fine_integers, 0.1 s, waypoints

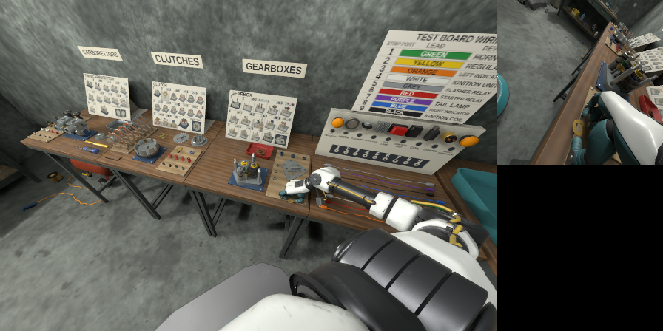R 339 -421 7, 0 -1 -100, 71 71 0, 23, tips 16 20 107, 17 73 108, 6 43 74, -10 40 66, -21 39 59. Base. Head -29 46. Camera 62 -45 688, 61 -33 -72, -48 -88 0
33905,-42077,683,12018,28962,-79,2290,1647,2027,10654,1652,7298,10772,635,4335,7427,-964,4038,6587,-2117,3910,5932,0,0,0,-4989,8008

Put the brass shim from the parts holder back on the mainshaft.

33905,-42077,483,12021,28965,-79,2275,1698,2011,10668,1693,7328,10780,644,4352,7438,-973,4061,6598,-2099,3900,5992,58,-15,-4,-4933,7960
